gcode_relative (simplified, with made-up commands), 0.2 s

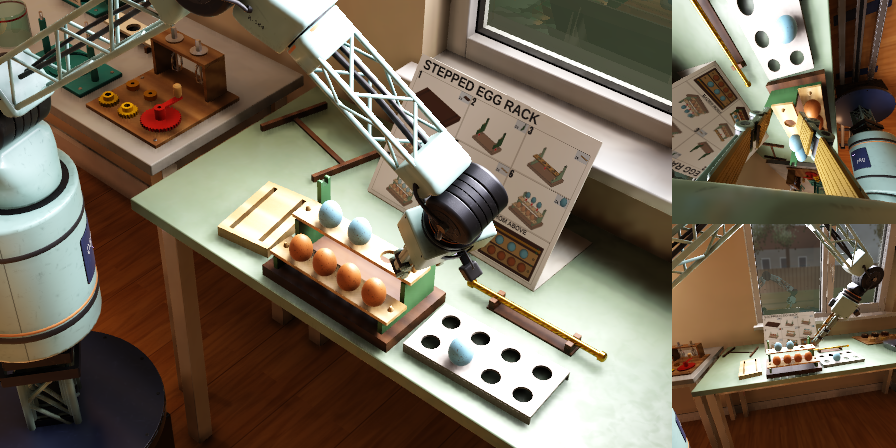R 712 -399 173, 0 57 -82, -98 -18 -13, 53. Base. Camera 321 -1685 1390, 14 75 -65, 98 -18 1

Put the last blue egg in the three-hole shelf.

G91 G1 X12.4 Y-21.0 Z-10.3 A-8.5 B-0.6 C1.6 S53.4
